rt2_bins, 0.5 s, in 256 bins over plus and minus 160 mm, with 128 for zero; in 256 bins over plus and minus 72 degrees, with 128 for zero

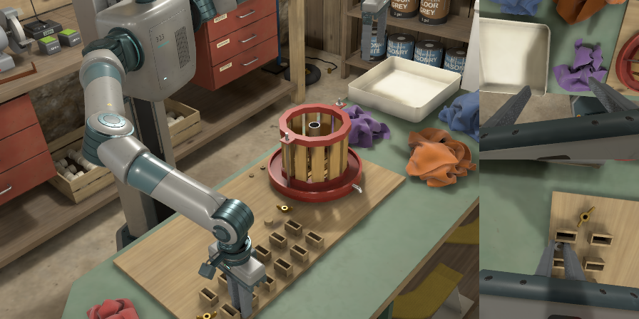R 696 -584 26, 0 0 -100, -96 28 0, 19. L 666 339 257, 0 0 -100, 0 -100 0, 128. Base. Camera 1143 -1193 967, -46 68 -58, 86 51 -9

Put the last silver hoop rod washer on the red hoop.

0 128 128 139 128 128 128 254 128 128 128 128 128 128 0 128 128 128
